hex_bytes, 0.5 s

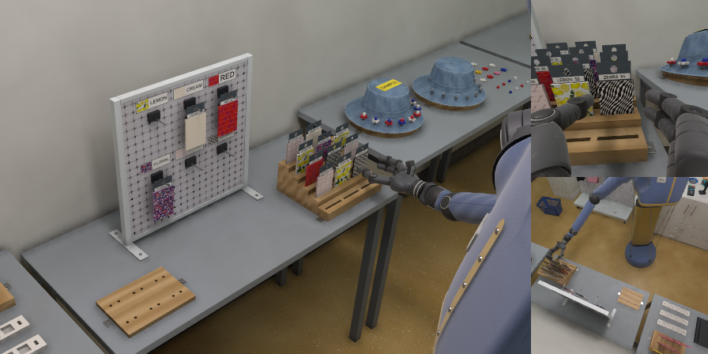R 428 1209 1898, -68 6 73, 73 12 67, 85, tips 0 -54 177, 15 53 178, -15 53 178. Base. Camera 2076, 3 56 83, 100 -5 0

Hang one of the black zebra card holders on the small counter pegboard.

7FA80B92280080080071E800800800800800800800800800800800800
